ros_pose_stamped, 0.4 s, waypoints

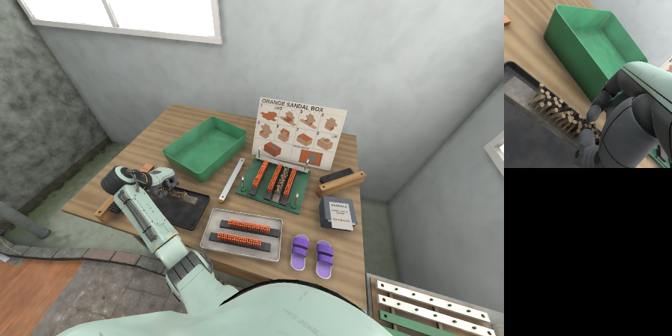R 376 574 91, 6 -11 -99, 98 19 4, 6, tips 23 39 129, 24 73 131, 8 54 76, -13 51 68. Base. Head 28 48. Camera 100 38 784, 59 31 -74, 47 -88 0
pose: {position: {x: 0.3755, y: 0.5736, z: 0.0906}, orientation: {x: 0.635, y: 0.770, z: -0.022, w: 0.058}}
gripper: {position: 0.0058}
thumb: {thumb_x: 0.0226, thumb_y: 0.0387, thumb_z: 0.1288}
index: {index_x: 0.0238, index_y: 0.0732, index_z: 0.1309}
middle: {middle_x: 0.0083, middle_y: 0.0541, middle_z: 0.0761}
ring: {ring_x: -0.0133, ring_y: 0.0515, ring_z: 0.0679}
base: {forward: 0.0000, left: 0.0000, turn_left: 0.000}
head: {pan: 0.488, tilt: 0.837}

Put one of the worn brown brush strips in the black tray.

pose: {position: {x: 0.3750, y: 0.5744, z: 0.0733}, orientation: {x: 0.635, y: 0.770, z: -0.020, w: 0.054}}
gripper: {position: 0.0000}
thumb: {thumb_x: 0.0234, thumb_y: 0.0512, thumb_z: 0.1229}
index: {index_x: 0.0259, index_y: 0.0613, index_z: 0.1250}
middle: {middle_x: 0.0083, middle_y: 0.0541, middle_z: 0.0760}
base: {forward: -0.0001, left: 0.0000, turn_left: 0.000}
